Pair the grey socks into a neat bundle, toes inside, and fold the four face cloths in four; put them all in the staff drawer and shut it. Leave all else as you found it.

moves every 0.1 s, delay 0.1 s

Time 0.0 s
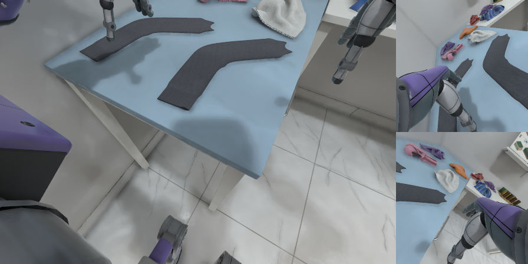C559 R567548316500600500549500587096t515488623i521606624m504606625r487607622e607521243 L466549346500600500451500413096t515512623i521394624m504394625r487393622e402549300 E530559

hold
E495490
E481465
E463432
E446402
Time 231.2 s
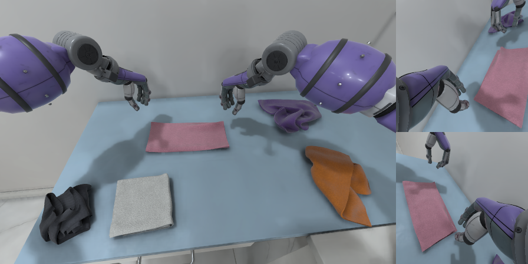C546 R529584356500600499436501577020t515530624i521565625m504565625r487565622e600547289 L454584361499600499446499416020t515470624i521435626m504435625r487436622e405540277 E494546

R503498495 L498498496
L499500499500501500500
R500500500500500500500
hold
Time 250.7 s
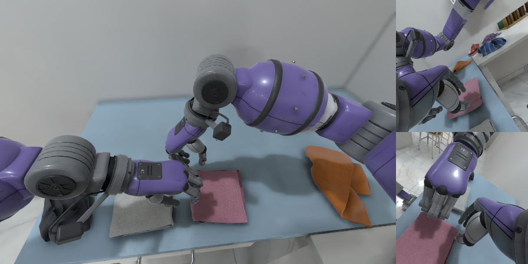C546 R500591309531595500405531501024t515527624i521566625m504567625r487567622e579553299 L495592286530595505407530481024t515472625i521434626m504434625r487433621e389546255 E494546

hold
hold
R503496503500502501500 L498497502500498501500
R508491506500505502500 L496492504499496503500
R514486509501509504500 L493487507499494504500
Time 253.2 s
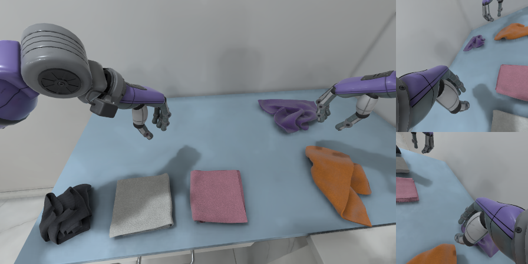C546 R590572328500600500438500578024t515527624i521566625m504567625r487567622e629529241 L476574322500600500439500421024t515472625i521434626m504433625r487433621e395532267 E494546

R548505502500509500500 L496500507500497500500
R547506502500509500500 L496500506500498500500
R545506502500508499500 L497500505500498500500
R543507501500508499500 L497500504500497500500
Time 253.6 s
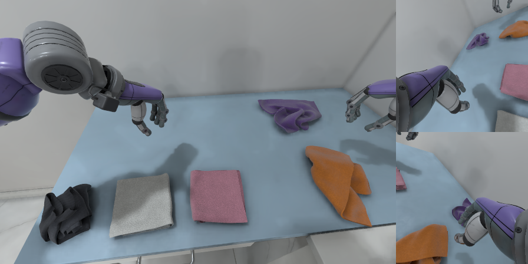C546 R611574330500600500448500586024t515527624i521566625m504567625r487567622e630526237 L474574325500600500442500418024t515472625i521434626m504433625r487433621e395532267 E494546

R537507500500507500500 L498500502
R528505500500505500500 L499500501500498500500
R519503500500503499500
R510503500
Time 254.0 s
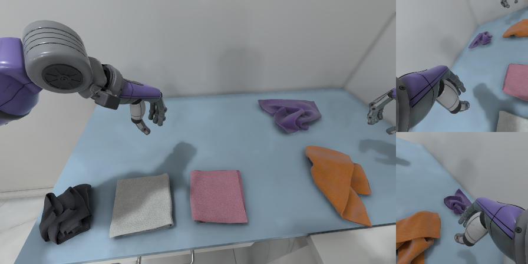C546 R624576330500600500455500589024t515527624i521566625m504567625r487567622e630526236 L474574326500600500445500417024t515472625i521434626m504433625r487433621e395532267 E494546

hold
R500500500
hold
Rt500496500i500504500m500504500r500504500
R500500499501498501500t500494500i500506500m500506500r500506500
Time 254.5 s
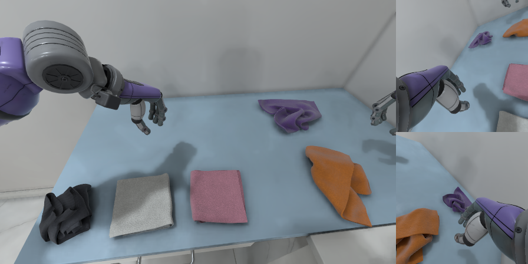C546 R624577330500600500455500589026t515527624i521567625m504567625r487568622e630526236 L474574325500600500445500417024t515472625i521434626m504433625r487433621e396532267 E494546

R500500498502496502500
R501501497503493504500
R501501496504490505500
R501503495504487505500
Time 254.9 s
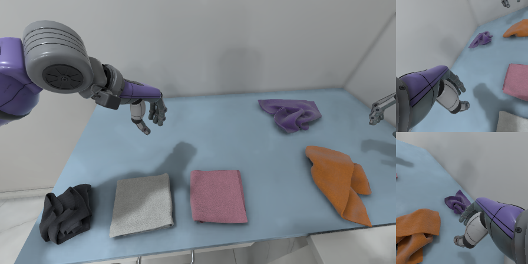C546 R624577329495600504447494584036t515521624i521572625m504572625r487573622e630526236 L474574325500600500445500417024t515472625i521434626m504433625r487433621e396532267 E494546

R501505495504486506500
R500506496505486507500
R500506496505486507500
R500508496505485506500
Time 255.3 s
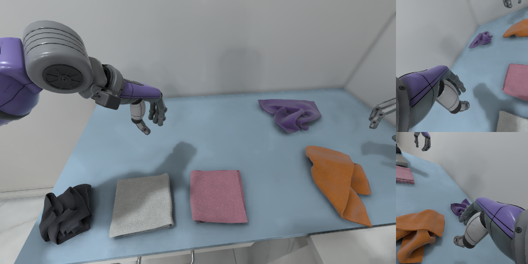C546 R624579327484598509431483570036t515521624i521572625m504573625r487573622e630529239 L474574325500600500445500417024t515472625i521434626m504433625r487433621e396532267 E494546

R499509498506485506500
R499510498505486507500
R499510498505486507500
R498511498505485506500
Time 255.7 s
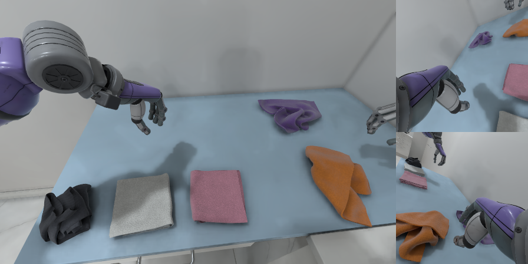C546 R623583326472595512420470552036t515521624i521572625m504573625r487573622e629534245 L474574325500600500445500417024t515472625i521434626m504433625r487433621e395532267 E494546

R498512499505485506500
R498513500504486506500
R498513500504485506500
R498513500505485506500e483516537
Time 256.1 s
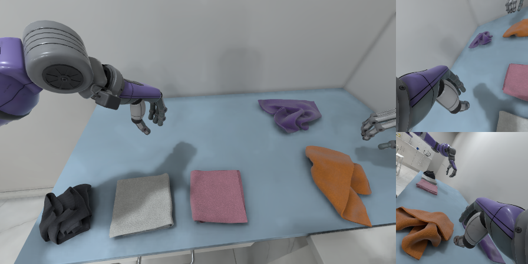C546 R622588325460591512414459531036t515521624i521572625m504573625r487573622e624542257 L474574325500600500445500417024t515472625i521434626m504433625r487433621e396532267 E494546

R496513500505487506500e481515538
R495513500503492503500
R493516500
R491518501
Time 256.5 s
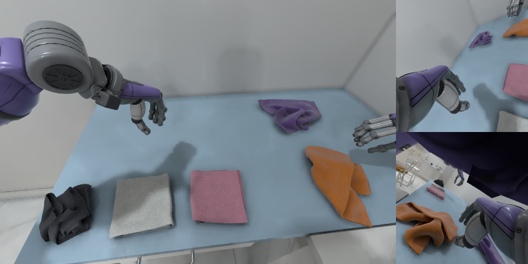C546 R620594325454588511414453518036t515521624i521572625m504573625r487573622e619547266 L474574325500600500445500417024t515472625i521434626m504433625r487433621e396532267 E494546

R490520502
R490519503
R491517503e497512500
R493513502
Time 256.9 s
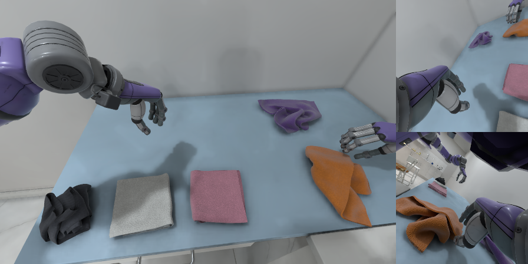C546 R616602327454588510414453518036t515521624i521572625m504573625r487573622e618552266 L474574326500600500445500417024t515472625i521434626m504433625r487433621e396532267 E494546

R495509501
R497504501
hold
hold
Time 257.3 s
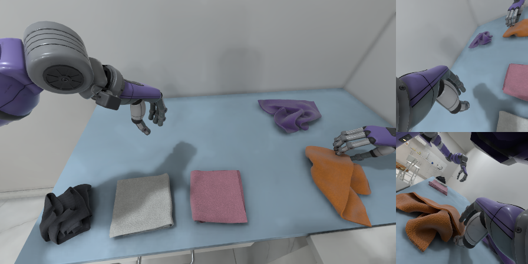C546 R614605327454588510414453518036t515521624i521572625m504573625r487573622e618553266 L474574326500600500445500417024t515472625i521434626m504433625r487433621e396532267 E494546

R500502500499499500500t500503500i500498500m500498500r500496500
R499503499t500505500i500496500m500495500r500494500
Ri500496500r500494500
R500501500t500504500i500496500m500495500r500494500
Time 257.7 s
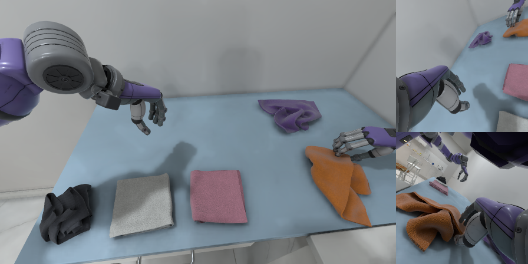C546 R614605327454588509413453518028t515525624i521569625m504569625r487567622e617554266 L474574326500600500445500417024t515472625i521434626m504433625r487433621e396532267 E494546

Rt500503500i500496500m500495500r500494500
R500500500t500503500i500496500m500495500r500494500
Rt500504500i500496500m500495500r500494500
Rt500504500i500496500m500495500r500494500
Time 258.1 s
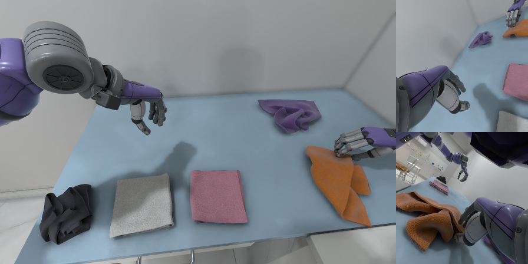C546 R614605327454588509413453517020t515529624i521564625m504563625r487560622e617554267 L474574326500600500445500417024t515472625i521434626m504433625r487433621e396532267 E494546

Rt500504500i500496500m500495500r500494500
Rt500504500i500496500m500495500r500494499
Rt500504500i500495500m500495500r500494499
Rt500504500i500495500m500495500r500494500
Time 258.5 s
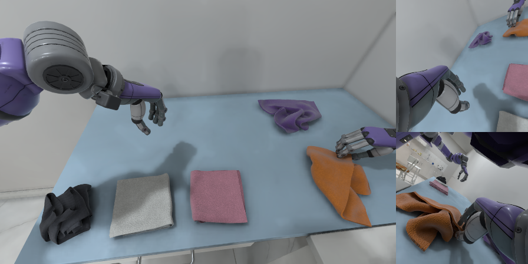C546 R614605327454588509413453518009t515534624i521560625m504556625r487553621e617554267 L474574326500600500445500417024t515472625i521434626m504433625r487433621e396532267 E494546

Rt500504500i500495500m500495500r500495500
Rt500504500i500495500m500495500r500496500
Rt500505500i500494500m500495500
Rt500506500i500493500m500494500
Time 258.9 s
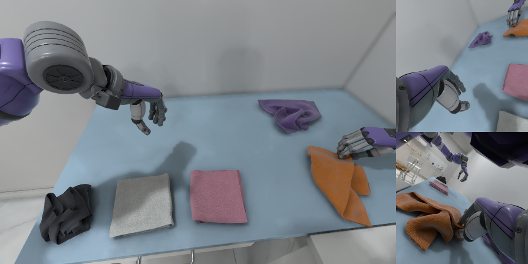C546 R614605327454588509413453518002t515537625i521555626m504551626r487547622e617554267 L474574326500600500445500417024t515472625i521434626m504433625r487433621e396532267 E494546

Rt500507499i500492498
R500499500t500507499m500498499
R500495501499501499500t501516495i499490497m501495497
R498489502499501498500t503529488i498484493m501491495
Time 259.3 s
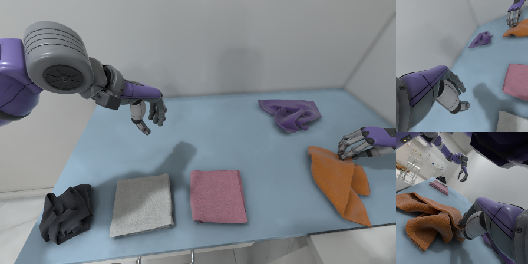C546 R614605327455589509413454518000t515536626i522551626m504549626r487547622e618553266 L474574326500600500445500417024t515472625i521434626m504433625r487433621e396532267 E494546

R496483502499501496500t504539481i497478490m501488494
R495479502499502495500
R492476504499503494500
R489475505499503493500
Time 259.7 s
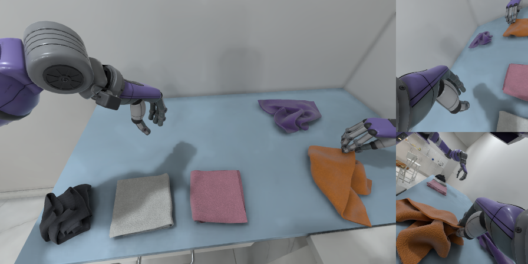C546 R612596328462592508411461521000t515537626i521551626m506548626r487547622e623546259 L474574326500600500445500417024t515472625i521434626m504433625r487433621e395532267 E494546

R486474506498503492500
R484474506497503491500
R481475507497503491500
R478477507498503492500
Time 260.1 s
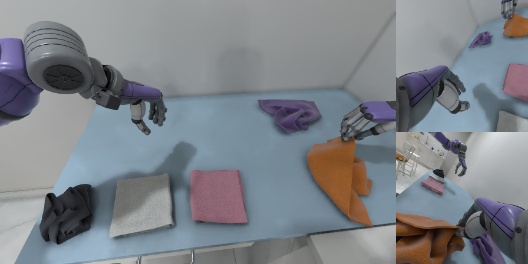C546 R605585331475597506407474527000t515537626i521551626m506548626r487547622e626540254 L474574326500600500445500417024t515472625i521434626m504433625r487433621e396532267 E494546

R477481507498504492500
R476485507498504492500
R476490507498503492500
R475493507497503492500
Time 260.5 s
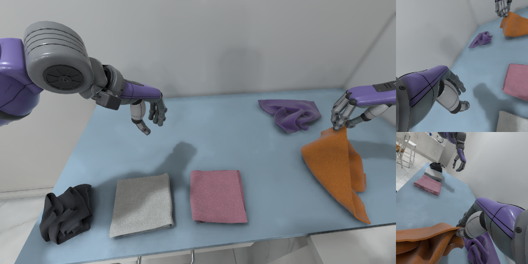C546 R595579333488599504406487532000t514537626i521551626m506548626r487547622e626538254 L474574326500600500445500417024t515472625i521434626m504433625r487433621e396532268 E494546

R474495507497503493500
R473496507498503493500
R472497507497503493500
R471497506497502493500e493500517
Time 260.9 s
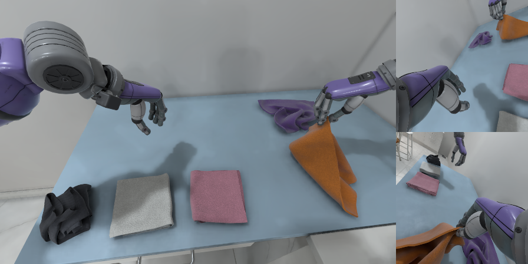C546 R584577336499600500407499537000t514537626i521551626m506548626r487547622e624539260 L474574326500600500445500417024t515472625i521434626m504433625r487433621e396532268 E494546

R473498506498502494500
R477498505498502495500
R483499503498502497500
R489500502499501498500
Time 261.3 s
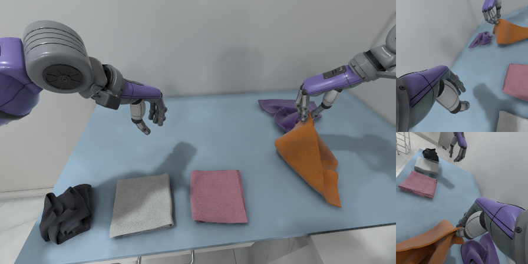C546 R575576338506600497409507540000t514537626i521551626m506548626r487547622e621539266 L474574325500600500445500417024t515472625i521434626m504433625r487433621e396532267 E494546

R495500501
hold
R500500500
hold
R498500500 L499500500
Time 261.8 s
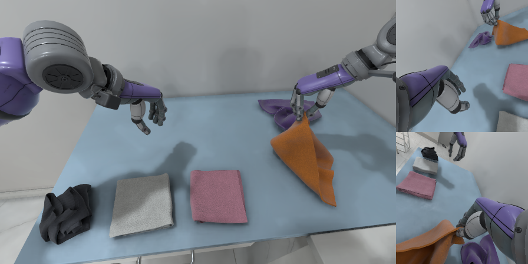C546 R573576338507600496409508540000t514537626i521551626m506548626r487547622e620540266 L474574325500600500445500417024t515472625i521434626m504433625r487433621e396532267 E494546

R494500499500501500500 L497500500
R489500499 L496500500500499500500
R483500500500501499500 L494500499501498500500
R477500501500502499500 L492500499
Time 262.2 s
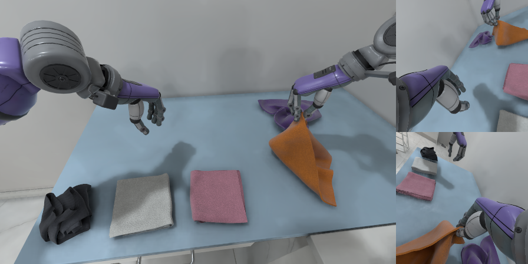C546 R570576338507600496409508541000t514537626i521551626m506548626r487547622e619540268 L473574325500600500446500416024t515472625i521434626m504433625r487433621e394532266 E494546

R473500501500502500500 L490500499500498500500
R471500502500502500500 L490500499500497500500e496496494
R470500503500503500500 L491500499
R471500504 L491499499500498500500
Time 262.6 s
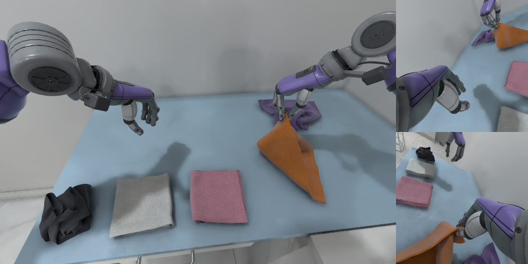C546 R558576338508600496410509544000t514537626i521551626m506548626r487547622e616542273 L469574325500600501448501414024t515472625i521434626m504433625r487433621e392531263 E494546

R472500504500502500500 L491500499500497500500
R472501505501503500500 L491500499
R473501505501503500500e488499515 L492500499500498500500
R473500506500504500500 L493500499500498500500
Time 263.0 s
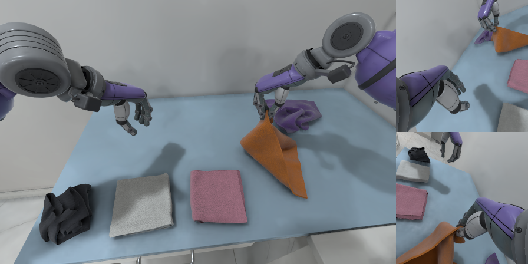C546 R546577340508600496412509547000t514537626i521551626m506548626r487547622e611543279 L465574324500600501451501413024t515472625i521434626m504433625r487433621e390532260 E494546

R473501507500505500500 L492500500500498500500
R474504509500505500500 L492500500500498500500
R473506510500506500500 L493500499500498500500
R473507512501506500500 L494500499500498500500
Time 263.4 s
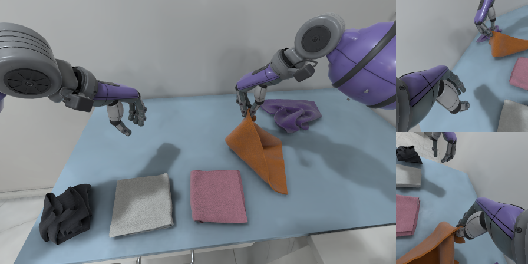C546 R534578344508600495416509553000t514537626i521551626m506548626r487547622e603544287 L461574324500600501454501411024t515472625i521434626m504433625r487433621e389532258 E494546

R474508513501506500500 L494500500500498500500
R474509514500506500500 L494500500500498500500
R475509514500506500500 L494500499500498500500
R476510515501506500500 L494500499500498500500
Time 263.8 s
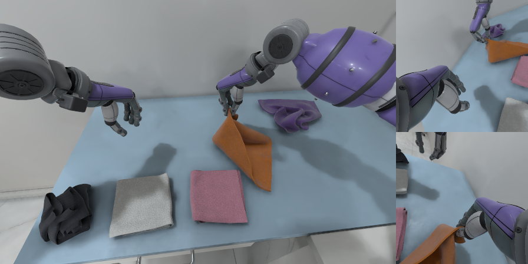C546 R523581349507600494421509561000t514537626i521551626m506548626r487547622e594546293 L459574324500600501457501410024t515472625i521434626m504433625r487433621e388532256 E494546

R477511516501506500500 L495500499500498500500
R478510517501506500500 L496500500500498500500
R479509517501506501500 L496500500
R480509517501506501500 L496500500500499500500
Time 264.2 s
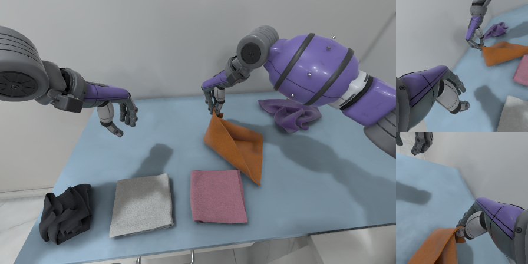C546 R513586356507600494427509568000t514537626i521551626m506548626r487547622e584548298 L457574324500600501459501409024t515472625i521434626m504433625r487433621e387532255 E494546

R481511517501506501500e479501508 L497500500
R482511518502506501500 L497500500
R483510520503507501500 L497500500
R484511520502507501500 L498500499
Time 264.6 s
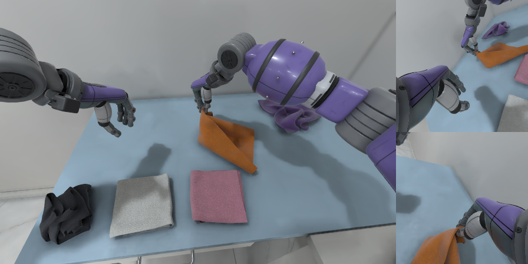C546 R504591364505600495433507574000t514537625i521551626m506548626r487547622e574549302 L455574324500600501460501408024t515472625i521434626m504433625r487433621e387532254 E494546

R484511520502506501500 L498500499
R484512522503506502500 L498500500
R485512523503506502500 L498500500
R487512522502506501500 L498500500
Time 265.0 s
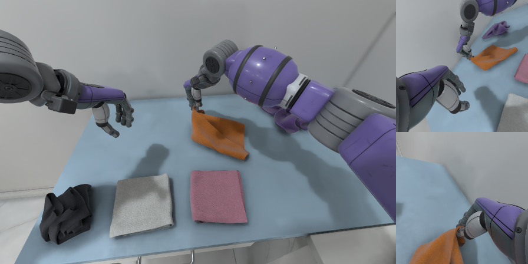C546 R497596373502600497440503580000t513537625i521550626m506548626r487547622e563551304 L454574324500600501460501408024t515472625i521434626m504433625r487433621e386532253 E494546

R488511520502506501500
R491509517502505501500 L499500500
R494507513502504501500
R496504509
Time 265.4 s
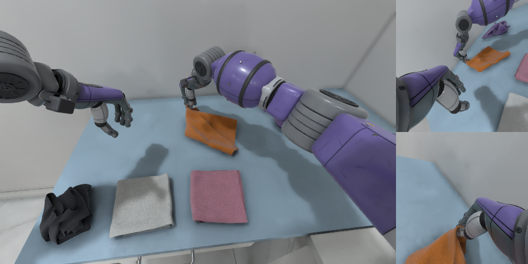C546 R493600381501600499447501585000t513537625i521550626m506548626r487547622e553551304 L454574323500600501460501408024t515472625i521434626m504433625r487433621e386532253 E494546

R498502504501501500500
hold
hold
hold
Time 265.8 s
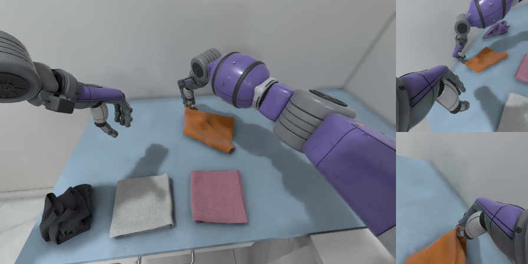C546 R492601383500600500448500585000t513537625i521550626m506548626r487547622e552551304 L454574324500600501460501408024t515472625i521434626m504433625r487433621e386532253 E494546

R498506500
R496511500
R495513500
R496512500
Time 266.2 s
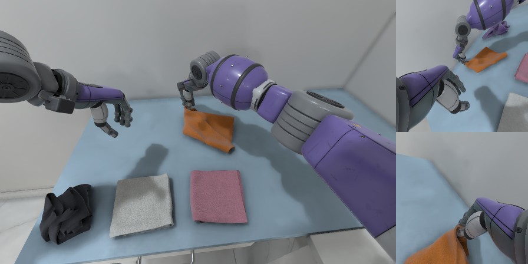C546 R491604383500600500448500585000t513537625i521550626m506548626r487547622e549553304 L454574323500600501460501408024t515472625i521434626m504433625r487433621e386532253 E494546

R497507500
hold
R500500500
hold
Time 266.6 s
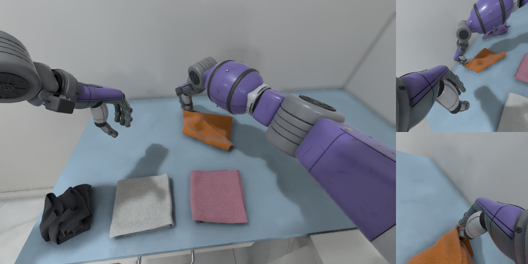C546 R490606383500600500448500585000t513537625i521550626m506548626r487547622e548553304 L454574323500600501460501408024t515472625i521434626m504433625r487433621e386532253 E494546

Rt506537482i498480490m499489493
Rt504525489i499490495m499498496r500507501
Rt502501497i500510501m498517501r499516501
Rt501482500i500520500m499522500r500524500
Rt501478500i499519500m499518500r500517500
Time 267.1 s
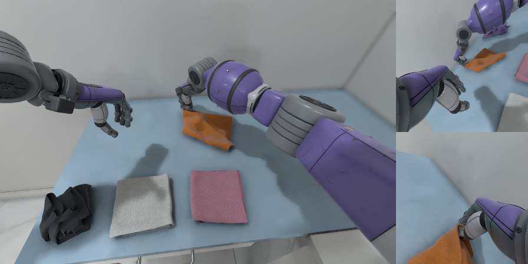C546 R490606383500600500448500585003t514539624i522556626m505557626r487557622e548553304 L454574323500600501460501408024t515472625i521434626m504433625r487433621e386532253 E494546

Rt501480500i499517498m499513498r501509499
Rt500493499i500507499m499507499r501506500
Rt500499500m500504500
hold
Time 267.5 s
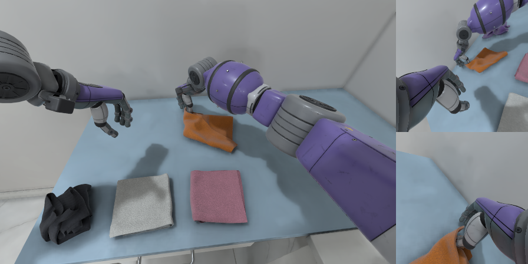C546 R490606383500600500448500585041t515519624i521575625m504574625r487573622e548554304 L454574323500600501460501408024t515472625i521434626m504433625r487433621e386532253 E494546

Ri500499500
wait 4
R500495501
R500488502
R500480502500500501500
